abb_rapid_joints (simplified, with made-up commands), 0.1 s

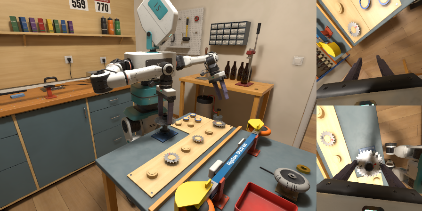R joints 86 38 -80 117 -89 99 -1, 382 -131 101, 0 0 -100, -98 18 0, 96. L joints 116 80 -109 138 -107 83 -47, 410 331 132, 43 11 -89, -88 28 -39, 56. Torso joints 362. Base. Camera 1025 -619 481, -77 53 -36, 57 82 0
T_ROB_R: MoveAbsJ [86.1,38.1,-79.5,117.2,-89.1,98.8,-0.9], v10, fine, tool0;
T_ROB_R: g_MoveTo 96.5;
T_ROB_L: MoveAbsJ [116.2,80.3,-109.2,137.6,-107.3,82.6,-47.1], v10, fine, tool0;
T_ROB_L: g_MoveTo 56.3;
Set_torso [362.1];
Set_base [0.0,0.0,0.0];

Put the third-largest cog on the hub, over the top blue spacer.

T_ROB_R: MoveAbsJ [86.4,38.2,-79.2,117.2,-88.6,99.2,-1.0], v20, fine, tool0;
T_ROB_R: g_MoveTo 102.5;
T_ROB_L: MoveAbsJ [116.0,79.4,-109.1,138.3,-107.3,82.9,-45.6], v40, fine, tool0;
